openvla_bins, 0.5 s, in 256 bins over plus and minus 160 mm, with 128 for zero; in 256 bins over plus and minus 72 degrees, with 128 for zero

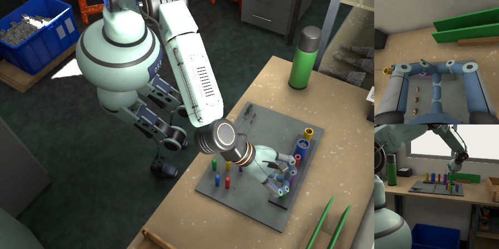R 258 146 858, 77 47 43, -60 75 28, 0, tips 0 -7 131, 8 5 133, -6 4 133. Base. Camera 905, -8 -59 -80

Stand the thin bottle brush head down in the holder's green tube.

128 128 128 128 128 128 28 128 120 129 132 130 128 123 130 128 128 128 128
